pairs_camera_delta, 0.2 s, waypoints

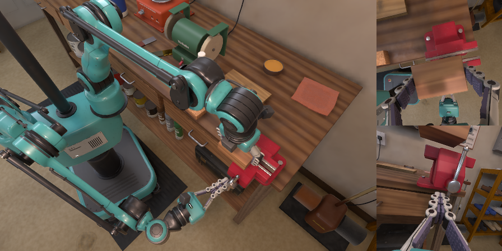R 120 191 735, 82 -49 28, 57 68 -46, 0. L 147 67 642, 20 37 91, 70 59 -40, 99. Camera 730, -2 -55 -84

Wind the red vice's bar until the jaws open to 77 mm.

R: position x=+41 y=+33 z=-33 rotation rx=-0.4 ry=-0.6 rz=+0.6 | L: position x=+0 y=+0 z=-1 rotation rx=+0.1 ry=+0.0 rz=+0.0 grip=-9
